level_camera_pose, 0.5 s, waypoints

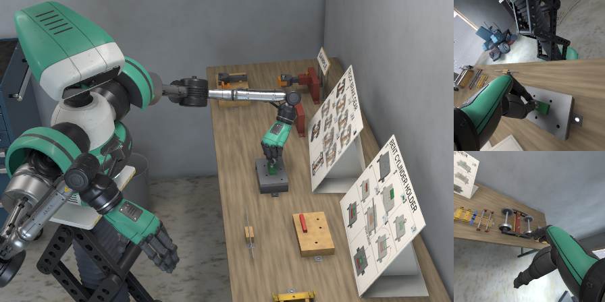R -203 938 1004, 0 100 0, 94 0 -34, 96, tips 15 -12 123, 21 106 124, 4 106 125, -13 107 122, -28 104 102. L 92 1336 1875, 1 100 0, 65 -1 76, 0, tips 15 -41 124, 17 -51 125, 6 -45 63, -10 -43 56, -22 -42 51. Base. Camera 1425, -3 57 82, 100 4 0
R449735501500600500594500466096t500500500i500500500m500500500r500500500l500500500 L523834719501600500565499576000t500500500i500500500m500500500r500500500l500500500 B500500500

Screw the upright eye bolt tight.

L523833719502600500468501595000t500503500i499496500
